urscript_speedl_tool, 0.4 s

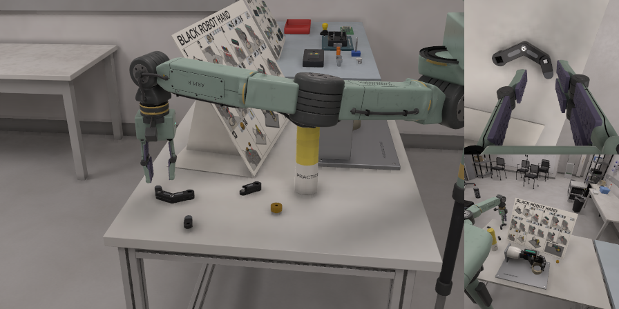R -181 544 1071, 0 100 1, -100 0 0, 39. Base. Camera 609, -1 43 90, 100 2 0

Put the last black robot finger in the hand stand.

speedl(in_tool([0.025, -0.070, -0.001, 0.01, 0.01, 1.71]), a=5)
rq_move(169)
set_base([0.000, 0.000, 0.000])
